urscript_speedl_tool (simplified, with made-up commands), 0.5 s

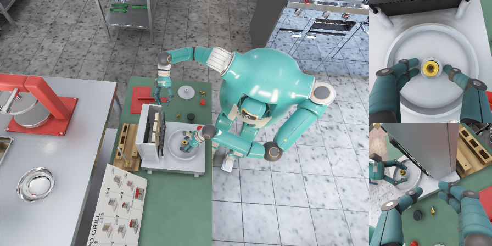R -66 958 652, -1 76 -65, -87 31 38, 30, tips 0 -24 146, 12 23 146, -12 23 147. L 60 1089 459, -45 89 9, 24 3 97, 49, tips 0 35 145, 12 -31 146, -12 -31 147. Base. Camera 1174, 5 88 48, 100 -5 0

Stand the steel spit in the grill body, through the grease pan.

right: speedl(in_tool([0.000, 0.000, 0.000, 0.00, 0.00, 0.00]), a=5)
right: rq_move(194)
right: set_thumb([0.000, 0.000, 0.000])
right: set_index([0.000, 0.000, 0.000])
right: set_middle([0.000, 0.000, 0.000])
left: speedl(in_tool([0.000, -0.002, -0.049, 0.00, 0.00, 0.00]), a=5)
left: rq_move(150)
left: set_thumb([0.000, -0.005, 0.000])
left: set_index([0.000, 0.001, 0.002])
left: set_middle([0.000, 0.000, 0.000])
set_base([0.000, 0.000, 0.000])
